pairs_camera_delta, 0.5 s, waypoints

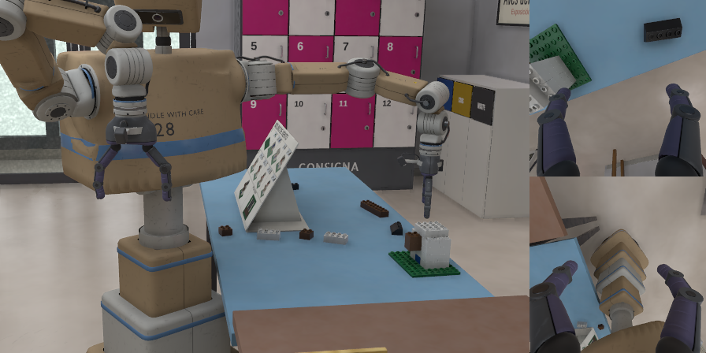R -246 31 1224, -1 97 24, -100 -3 7, 110, tips 0 -63 146, 0 63 146. L 449 82 1815, -2 97 24, 20 -23 95, 126, tips 0 75 146, 0 -74 147. Base. Camera 629, 1 -97 -24

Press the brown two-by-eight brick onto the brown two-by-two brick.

R: position x=+0 y=+0 z=+0 rotation rx=+0.0 ry=+0.0 rz=+0.0 grip=-1 thumb thumb_x=+0 thumb_y=+0 thumb_z=+0 index index_x=+0 index_y=+0 index_z=+0 | L: position x=+3 y=+30 z=+37 rotation rx=+0.6 ry=-17.0 rz=-4.5 thumb thumb_x=+0 thumb_y=+0 thumb_z=+0 index index_x=+0 index_y=+1 index_z=+0 | base forward=+0 left=+0 turn_left=+0.0
